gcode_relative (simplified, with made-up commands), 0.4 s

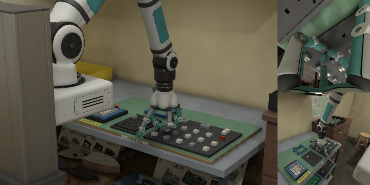R 527 21 28, 0 0 -100, 11 -99 0, 15, tips 0 -15 133, 101 -33 139, 9 12 133, -9 13 133, -102 -33 138. Base. Camera -658 -990 640, 69 66 -29, 69 -72 0

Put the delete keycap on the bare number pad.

G91 G1 X0.7 Y-0.1 Z2.4 A0.0 B0.0 C0.0 S0.0
M100 (index) -1.0 0.3 0.2
M100 (middle) -0.5 1.0 -0.2
M100 (little) 6.8 1.9 4.2
